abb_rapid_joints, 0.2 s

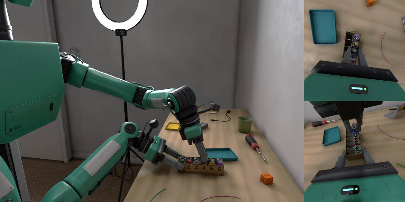R joints 30 0 -60 96 154 78 60, 591 98 28, 89 5 -45, 5 -100 0, 51. L joints 62 22 -65 88 -134 91 59, 670 91 63, 36 1 -93, 5 -100 1, 21. Torso joints 566. Camera 658 -572 410, -23 94 -23, 97 23 -3
T_ROB_R: MoveAbsJ [29.7,0.3,-60.5,96.3,153.7,77.8,59.7], vmax, fine, tool0;
T_ROB_R: g_MoveTo 51.0;
T_ROB_L: MoveAbsJ [61.9,22.3,-64.9,88.2,-133.8,91.1,58.5], vmax, fine, tool0;
T_ROB_L: g_MoveTo 21.0;
Set_torso [565.9];

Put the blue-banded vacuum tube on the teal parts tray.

T_ROB_R: MoveAbsJ [29.7,0.3,-60.5,96.3,153.6,77.8,59.7], vmax, fine, tool0;
T_ROB_R: g_MoveTo 49.7;
T_ROB_L: MoveAbsJ [63.4,22.3,-64.1,88.9,-132.5,93.1,58.4], vmax, fine, tool0;
T_ROB_L: g_MoveTo 18.3;
